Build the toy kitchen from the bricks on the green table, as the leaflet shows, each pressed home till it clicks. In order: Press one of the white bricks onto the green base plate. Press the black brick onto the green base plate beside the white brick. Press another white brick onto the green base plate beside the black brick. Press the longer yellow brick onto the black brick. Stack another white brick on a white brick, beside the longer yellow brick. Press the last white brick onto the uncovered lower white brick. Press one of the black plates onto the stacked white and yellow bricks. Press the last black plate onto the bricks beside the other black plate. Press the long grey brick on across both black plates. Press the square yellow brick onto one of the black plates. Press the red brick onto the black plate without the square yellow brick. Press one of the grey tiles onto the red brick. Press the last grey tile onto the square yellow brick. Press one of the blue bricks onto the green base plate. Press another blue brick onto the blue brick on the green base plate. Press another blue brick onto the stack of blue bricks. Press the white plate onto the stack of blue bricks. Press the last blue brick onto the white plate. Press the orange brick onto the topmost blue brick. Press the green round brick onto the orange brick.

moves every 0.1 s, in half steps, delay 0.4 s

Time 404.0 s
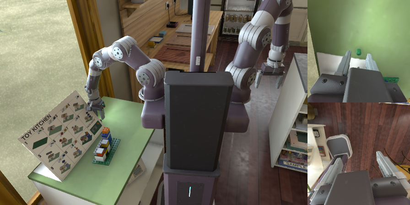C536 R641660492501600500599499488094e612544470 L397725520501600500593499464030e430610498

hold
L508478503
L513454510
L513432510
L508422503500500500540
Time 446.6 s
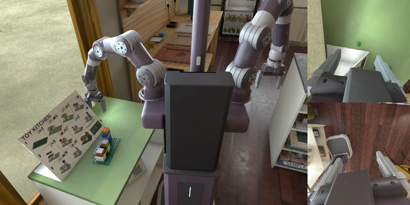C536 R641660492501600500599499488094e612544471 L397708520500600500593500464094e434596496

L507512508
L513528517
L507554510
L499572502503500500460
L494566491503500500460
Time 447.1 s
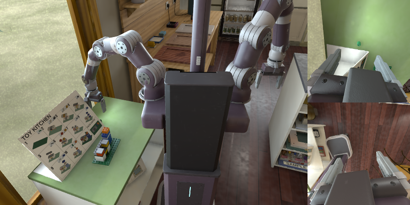C536 R641660492501600500599500488094e612544471 L397708520500600500593500464094e434597496

L492544484502500501460
L495520486500500503476
hold
L501498498500500500500
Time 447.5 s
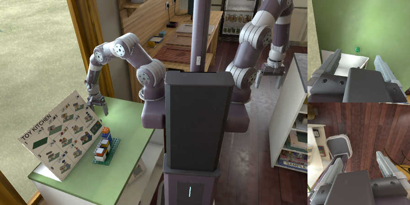C536 R641660492500600500599500488094e612544471 L398721521501600500593499464064e431608498

hold
hold
hold
L505476504e512486497
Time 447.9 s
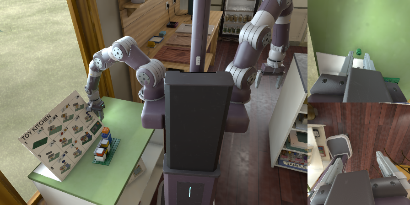C536 R641660492501600500599499488094e612544471 L397725519500600500593500464030e431611497

Re500498500 L508452509e516464499
L508434506
L506426502500500500540
L499440494500500500540
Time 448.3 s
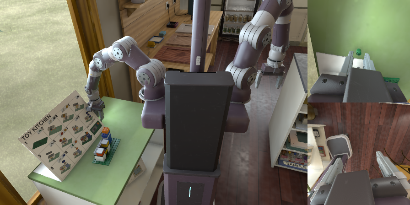C536 R641660492501600500599499488094e612544471 L397725519500600500593500464030e431611497

L492464487500500500540
L493484490500500497534
hold
L500498500500500500500
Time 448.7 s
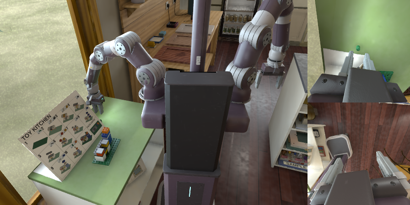C536 R641660492501600500599499488094e612544471 L399711521499600500593501464045e434598496

L500498500
L501498498
hold
hold
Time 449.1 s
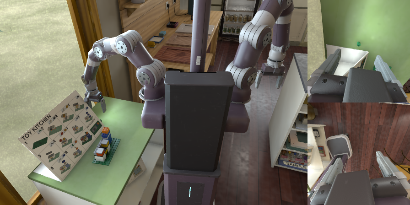C536 R641660492501600500599499488094e612544471 L397708519501600500593499464094e434596495

hold
L507512508
L512530514
L505554506499500502500
L498572496499500502460
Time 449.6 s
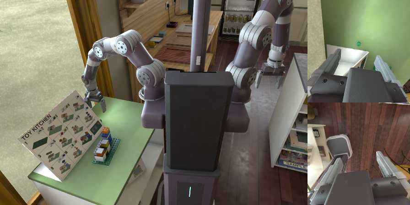C536 R641660492501600500599499488094e612544471 L397708519500600500593500464094e434596495

L496564489500500500460
L492542487500500500460
L494520491502500501469
hold
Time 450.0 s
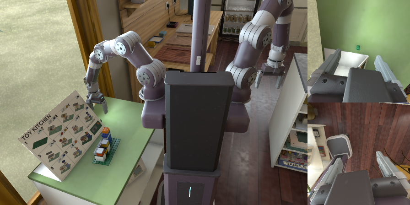C536 R641660492500600500599500488094e612544471 L399715521500600500593500464094e433602497

hold
hold
hold
hold
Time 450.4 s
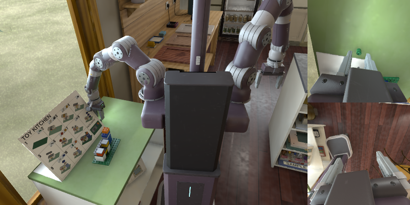C536 R641660492501600500599499488094e612544471 L397725519500600500593499464030e431611497

L505478504
L508454509
L508432509
L506422505500500500540
L499438494498500499540
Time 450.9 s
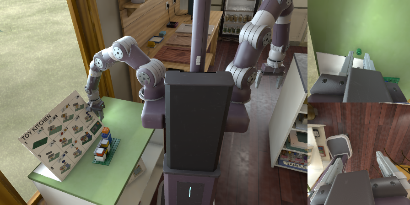C536 R641660492501600500599499488094e612544471 L397725519500600500593500464030e431611497

L494466485498500499540
L494486488501500498524
hold
L500498497
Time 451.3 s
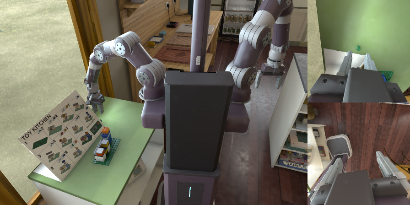C536 R641660492501600500599499488094e612544471 L398712521499600500593501464051e434599497

hold
L503500500
L508512506
L513528510497500500500
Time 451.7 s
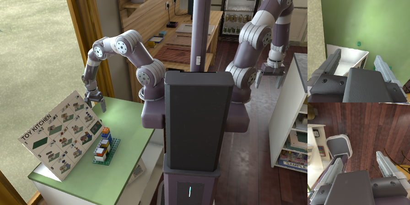C536 R641660492501600500599499488094e612544471 L397708519500600500593500464094e434596495

L508552506
L498572499500500500460
L493564492502500501460
L491546488502500501460
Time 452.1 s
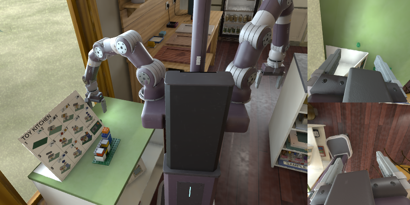C536 R641660492500600500599500488094e612544471 L398710520500600500593500464094e434597496

L493520492502502501476
L498504496
hold
hold
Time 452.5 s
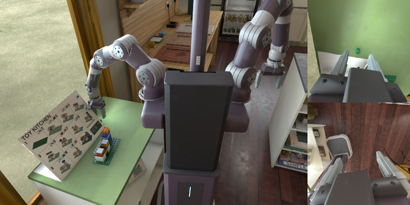C536 R641660492501600500599499488094e612544471 L398724520500600499593499464042e431610498

hold
hold
L508478503
L513456510
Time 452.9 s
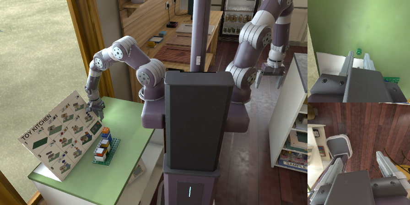C536 R641660492501600500599500488094e612544471 L397725519500600500593500463030e431611497

L513434510
L508422503500500500540
L495438494498500499540
L488464486498500499540
L488484489500500500528
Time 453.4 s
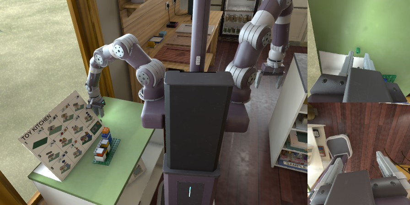C536 R641660492501600500599499488094e612544471 L399717521500600500593500464030e433603498

hold
hold
hold
hold
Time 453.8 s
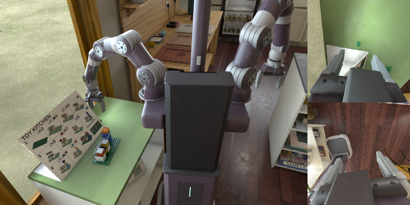C536 R641660492500600500599500488094e612544471 L398708520499600499593500464090e434596496

hold
L507512508501500498500
L513528517
L507554510
L500574500500498500460
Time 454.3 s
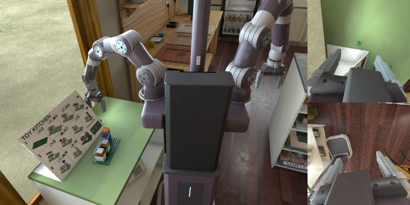C536 R641660492501600500599500488094e612544471 L397708519500600499593500464094e434596496

L494566491500498500460
L492544484502500501460
L495520486502500501476
hold
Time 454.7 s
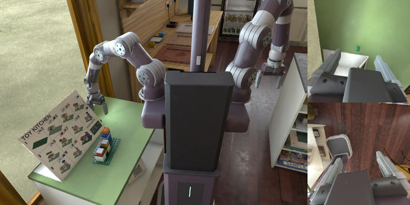C536 R641660492500600500599500488094e612544471 L399717521501600499593499464093e433602498

hold
hold
hold
hold
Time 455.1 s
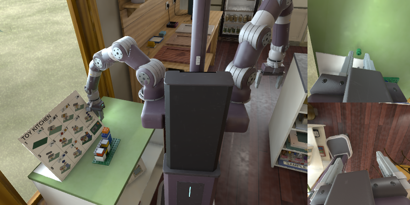C536 R641660492501600500599499488094e612544471 L397725519501600500594499465030e431611497

L506478505e511486498
L510454510
L508434509
L503424502500500500540
L498440493500502500540
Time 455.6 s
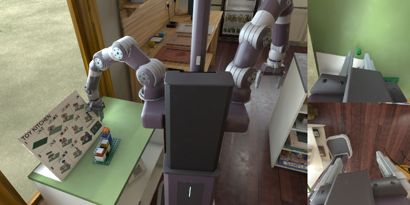C536 R641660492501600500599499488094e612544471 L398725519501600500594499465030e432610497

L494464485500502497540
L494484488500500497524
hold
hold
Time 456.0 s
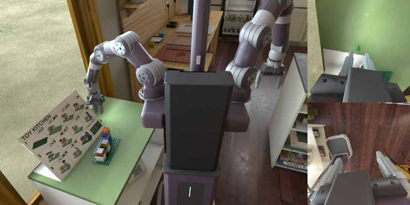C536 R641660492501600500599499488094e612543471 L398710521500600500593500465057e434598496

hold
hold
hold
L507510508
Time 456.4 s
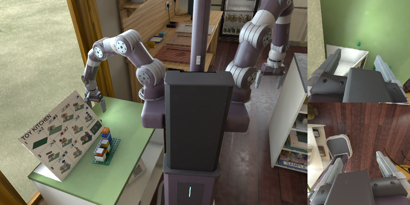C536 R641660492501600500599499488094e612543471 L397708519501600500593499464094e434596495

L511528516500500503500
L507556510
L500574500500500500460
L493564490500500500460
L490544483502500501460
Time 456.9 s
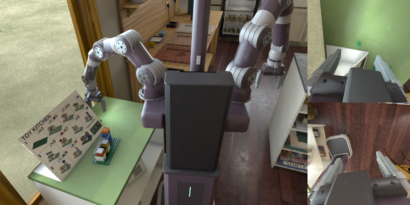C536 R641660492501600500599500488094e612543471 L398709520501600500593499464094e434597496

L495520486502500501472
L499504494
hold
L503498500
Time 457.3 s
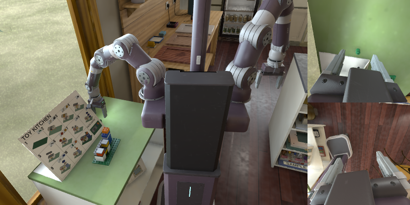C536 R641660492501600500599500488094e612543471 L398723521500600499593500464048e432611497

hold
hold
hold
L508478503
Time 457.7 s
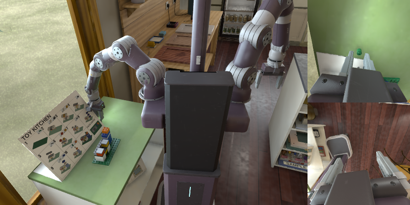C536 R641660492500600500599500488094e612543471 L397725519500600500593500464030e431611497

L514454508
L511432508
L506422505498500499540
L496440495498500499540
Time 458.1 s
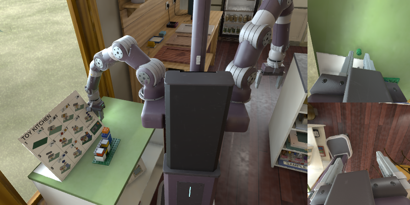C536 R641660492501600500599499488094e612543471 L398724520500600500593500464030e432609497

L488464486500500500540
L490484487501500498525
hold
hold
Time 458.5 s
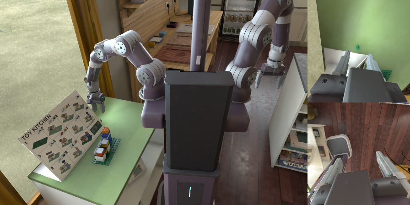C536 R641660492501600500599499488094e612543471 L399710521499600500593500464063e434599497

L500498500
L502500501
L506510509
L508526516499502502500
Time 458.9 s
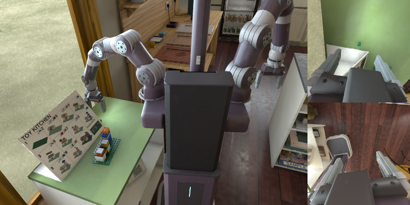C536 R641660492501600500599499488094e612543471 L397708519500600500593500464094e434596495

L503552510
L497572498500500500460
L494566488500500500460
L496544485502500501460
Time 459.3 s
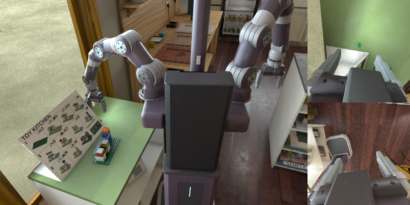C536 R641660492500600500599500488094e612543471 L398711521500600499593500464094e434599497

L498520489502500501469
hold
hold
L501498498
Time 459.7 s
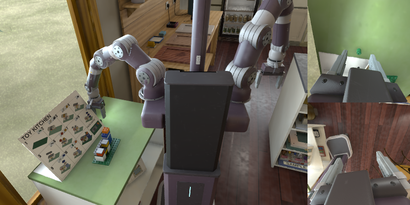C536 R641660492501600500599500488094e612543471 L397723521500600499593499464052e432609498

hold
hold
L508478503
L513456510
L511434508
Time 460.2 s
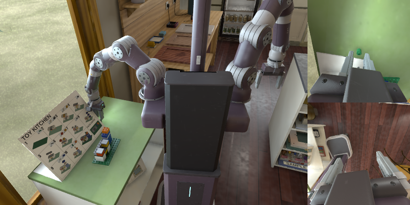C536 R641660492501600500599500488094e612543471 L397725520500600499593500464030e431611497

L508422503500500500540
L496438495500500500540
L488464486498500499540e504480485
L490484487500500497528
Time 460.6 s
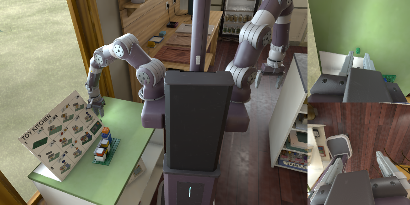C536 R641660492501600500599499488094e612543471 L399717521500600500593500464030e433603498

hold
L498498499500500500500
hold
L503498500
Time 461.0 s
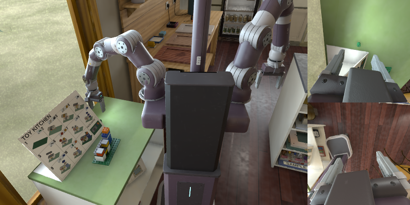C536 R641660492500600500599500488094e612544471 L398708520500600499593500464091e434597496

hold
hold
hold
L505512506
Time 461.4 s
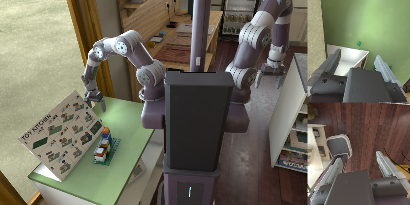C536 R641660492501600500599499488094e612544470 L397708519500600499593500464094e434597495

L510528513
L506554509
L497572500500500500460
L494564491502500501460
L495544486502500501460
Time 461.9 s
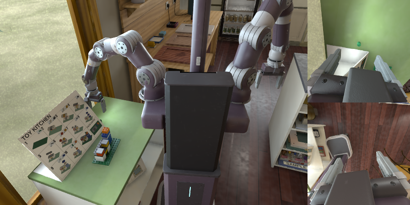C536 R641660492501600500599500488094e612544470 L398710520500600499593500464094e434599497

L498522489502500501476
hold
hold
L501498498
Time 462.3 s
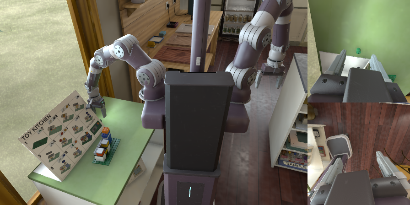C536 R641660492500600500599500488094e612544470 L398722521500600499593500464054e432609498

hold
hold
L506478505
L513456510
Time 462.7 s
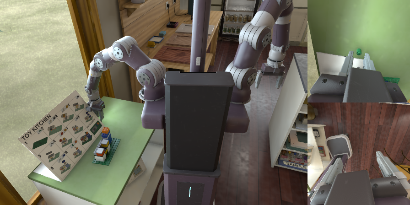C536 R641660492500600500599500488094e612544470 L397725519500600500593500464030e431611497

L514434508498500499500
L508422503498500499540
L496438495500500500540
L488464486500500500540
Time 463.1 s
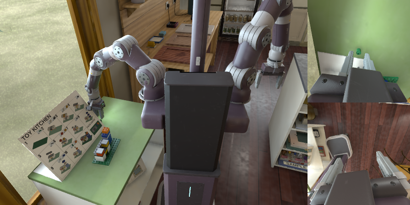C536 R641660492501600500599499488094e611544470 L398721521500600500593500464030e433607497

L488484489500500497524
hold
L500498497500500500500
L501498498
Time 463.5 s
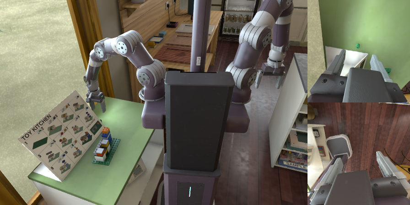C536 R641660492500600500599500488094e612544470 L398708520499600500593501464072e435596496

hold
hold
hold
L507512508
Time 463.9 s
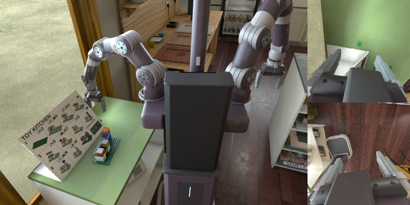C536 R641660492501600500599499488094e612544470 L397708519500600500593500464094e434596495

L512528514
L507554510
L500572500500500500460
L494566491500500500460
L492544484502500501460
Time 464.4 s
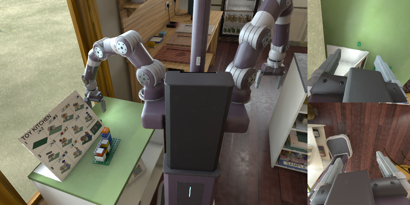C536 R641660492501600500599499488094e612544470 L398709520500600500593500464094e434597496

L494520488502500501476
hold
hold
hold
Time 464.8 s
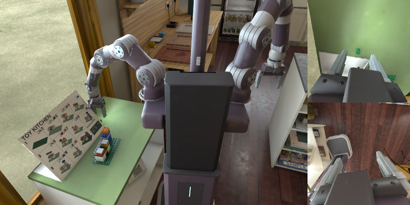C536 R641660492500600500599500488094e612544470 L398722521501600499593499464054e432609498

L501498498
hold
hold
L505478506
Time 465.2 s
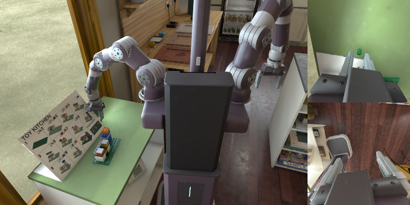C536 R641660492501600500599499488094e612544470 L397725519500600500593499464030e431611497

L508454513
L507432510
L503422502500500500540
L499440492500500500540
L495466484500500500540
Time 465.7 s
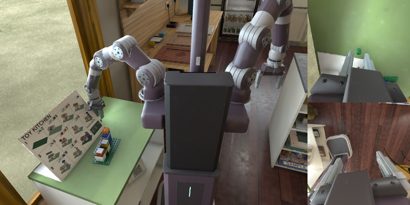C536 R641660492501600500599499488094e612544470 L398720521500600500593500464030e432607498

L495486486498500499534
hold
hold
hold
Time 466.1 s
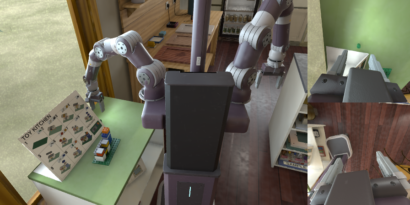C536 R641660492500600500599500488094e612544470 L398708520499600500593501464070e434596496

hold
hold
L507510508
L509528514503500500500
L504554511
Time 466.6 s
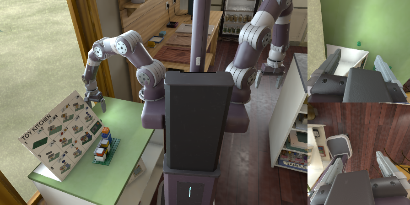C536 R641660492501600500599499488094e612544470 L397708519500600499593500464094e434596496

L500572500500502500460
L496564489500502500460
L494544485502500501460
L497520488502498501466
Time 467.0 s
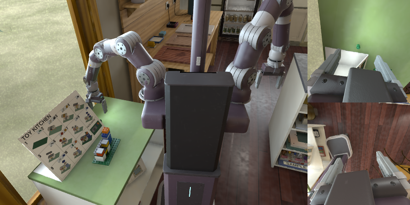C536 R641660492500600500599500488094e612544470 L398715522500600500593500464094e433602498

hold
L501498498
hold
hold
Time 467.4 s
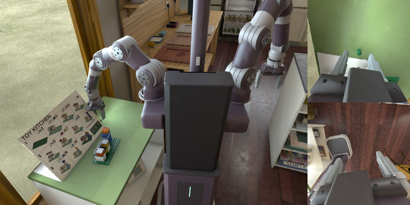C536 R641660492501600500599499488094e612544470 L397725520501600500593499464039e431610498

hold
L508478503
L514456508499500502500e520466500
Re500500500 L513434510e521448498
L506422505500500500540
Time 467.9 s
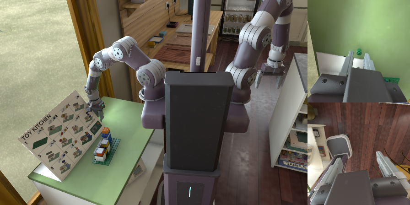C536 R641660492501600500599499488094e612544470 L397725519500600500593500464030e431611497

L496438495501502498540
L488466486501500498540
L490484487500500497524
L495494494498500499500
